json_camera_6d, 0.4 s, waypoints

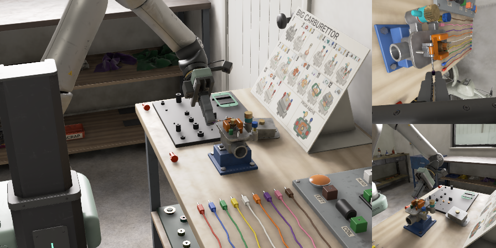R 61 -12 1572, 24 86 -46, 12 -49 -86, 4. Camera 1649, -3 -90 -44
{"arm": {"position": [0.061, -0.012, 1.572], "rotation": [0.964, -0.147, 0.221, 0.123, -0.492, -0.862], "gripper": 0.004}}

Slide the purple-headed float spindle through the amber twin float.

{"arm": {"position": [0.065, -0.013, 1.574], "rotation": [0.964, -0.148, 0.221, 0.122, -0.492, -0.862], "gripper": 0.005}}
